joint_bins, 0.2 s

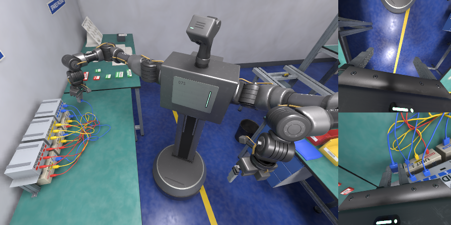R joints 95 114 -95 97 -83 -14 150, 177 -763 156, 5 -23 -97, 98 21 0, 19. L joints 133 44 -117 133 -73 25 -156, 400 293 312, 0 0 -100, -49 87 0, 110. Torso joints 787. Camera 735 77 883, -67 -22 -71, -35 93 5

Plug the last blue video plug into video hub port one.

107 116 137 132 142 137 115 0 127 129 128 129 128 127 128 255 130
